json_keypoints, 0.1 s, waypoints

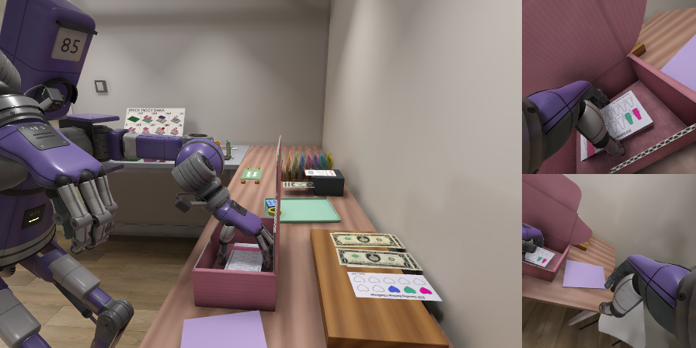R 556 -225 1000, 0 0 -100, 100 0 0, 30, tips 15 25 124, 21 69 125, 4 69 125, -12 70 122. L 654 46 809, 0 0 -100, -97 -26 0, 84, tips 15 2 124, 21 -96 126, 4 -97 125, -13 -98 121. Base. Camera 876 -445 1170, -33 90 -29, 94 35 0
{"right": {"points": [556.2, -225.4, 1120.2, 531.4, -225.3, 1000.2, 581.0, -225.4, 1000.2], "thumb": [14.6, 24.6, 124.5], "index": [21.0, 69.1, 125.1], "middle": [4.1, 69.4, 124.9], "ring": [-12.4, 70.2, 121.7]}, "left": {"points": [654.2, 45.5, 928.6, 604.1, 32.6, 808.6, 704.3, 59.2, 808.7], "thumb": [14.8, 2.3, 124.5], "index": [21.3, -96.2, 125.8], "middle": [3.5, -96.6, 125.3], "ring": [-13.0, -97.6, 121.3]}, "base": [0.0, 0.0, 0.000]}

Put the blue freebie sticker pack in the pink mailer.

{"right": {"points": [556.6, -225.8, 1119.8, 531.7, -225.7, 999.8, 581.5, -225.7, 999.8], "thumb": [14.7, 24.3, 124.5], "index": [21.0, 69.3, 125.6], "middle": [4.1, 69.4, 125.4], "ring": [-12.4, 71.0, 121.7]}, "left": {"points": [654.0, 45.7, 928.9, 601.7, 32.1, 808.7, 706.9, 59.8, 809.0], "thumb": [14.9, 4.1, 124.5], "index": [21.2, -97.6, 125.8], "middle": [4.5, -99.6, 125.3], "ring": [-12.9, -99.3, 121.2]}, "base": [0.2, -0.3, 0.000]}
